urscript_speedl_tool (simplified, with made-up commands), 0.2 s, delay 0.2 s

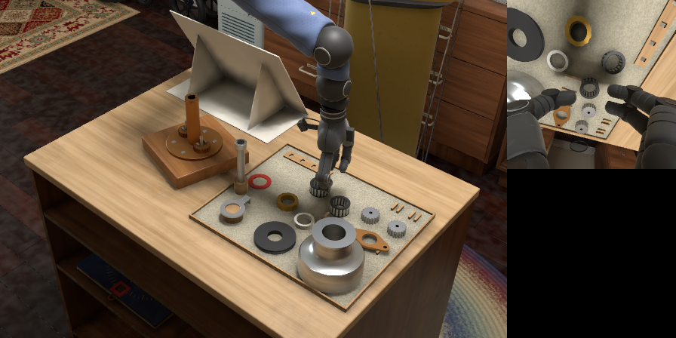R 198 1072 1319, 7 100 -2, 40 -1 92, 46, tips 0 -35 158, 15 34 160, -15 34 160. Base. Camera 1175, 0 62 78, 100 0 0

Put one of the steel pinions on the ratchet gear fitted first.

speedl(in_tool([-0.164, 0.043, 0.086, 0.08, -0.06, 1.11]), a=5)
rq_move(177)
set_thumb([0.000, 0.000, 0.000])
set_index([0.000, 0.000, 0.000])
set_middle([0.000, 0.000, 0.000])
set_base([0.000, 0.000, 0.00])
